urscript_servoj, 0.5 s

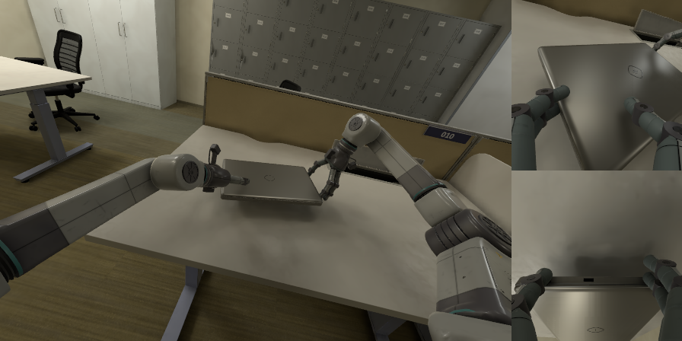R joints 63 83 -30 61 -83 100 4, 550 -662 63, 15 29 -95, -89 45 0, 112, tips 0 -64 145, 12 64 147, -12 66 147. L joints 102 -13 -90 46 -72 28 -100, 670 -383 81, 28 -83 -48, -87 -44 25, 71, tips 0 42 146, 12 -40 147, -12 -51 145. Torso joints 123. Camera 243 -64 454, 62 -59 -52, -59 -79 18
servoj([1.1018, 1.4440, -0.5290, 1.0591, -1.4506, 1.7400, 0.0729]) # right
rq_move(29) # right
set_thumb([0.000, -0.064, 0.145]) # right
set_index([0.012, 0.064, 0.147]) # right
set_middle([-0.012, 0.066, 0.147]) # right
servoj([1.7734, -0.2264, -1.5702, 0.8041, -1.2550, 0.4865, -1.7503]) # left
rq_move(111) # left
set_thumb([0.000, 0.042, 0.146]) # left
set_index([0.012, -0.040, 0.147]) # left
set_middle([-0.012, -0.051, 0.145]) # left
set_torso([0.123])

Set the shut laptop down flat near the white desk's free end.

servoj([1.4539, 1.0834, -0.6002, 0.8506, -1.7562, 1.8292, 0.0856]) # right
rq_move(30) # right
set_thumb([0.000, -0.065, 0.146]) # right
set_middle([-0.012, 0.063, 0.147]) # right
servoj([1.8065, -0.2592, -1.5924, 0.6267, -1.2714, 0.4730, -1.6573]) # left
rq_move(138) # left
set_index([0.012, -0.041, 0.147]) # left
set_middle([-0.012, -0.001, 0.136]) # left
set_torso([0.124])
